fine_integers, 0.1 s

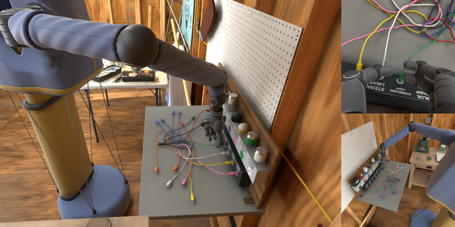R 874 -62 95, 6 5 -100, -51 86 1, 19, tips 0 -22 158, 15 20 160, -15 20 160. Base. Camera 874 -969 837, -21 81 -54, 97 26 1
87367,-6197,9458,-8197,29617,526,1931,0,-2155,15836,1517,2033,16048,-1517,2021,16031,0,0,0

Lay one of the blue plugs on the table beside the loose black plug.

81843,-2578,9900,-12397,28288,782,1949,0,-2187,15861,1517,2031,16064,-1517,2032,16037,5,-3,1
